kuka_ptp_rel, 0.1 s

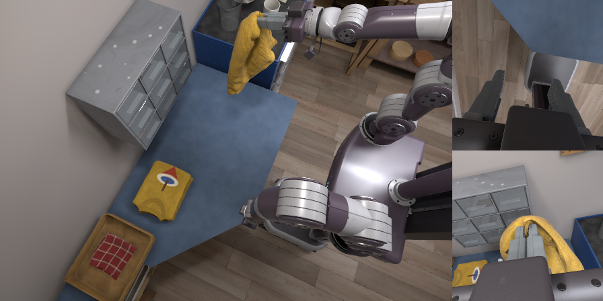R joints 1 2 -15 128 -4 -5 4, 536 -194 1426, 94 -1 -33, -1 -100 1, 5. L joints 13 31 23 121 0 5 -13, 342 252 972, 0 0 -100, 0 -100 0, 62. Torso joints 838. Base. Camera 396 359 1957, 14 -30 -94, -91 -42 0

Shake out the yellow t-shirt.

R: PTP_REL {A1 -0.04, A2 0.14, A3 -0.06, A4 -0.33, A5 -0.03, A6 0.81, A7 0.05}
R: GRIP(6.5)
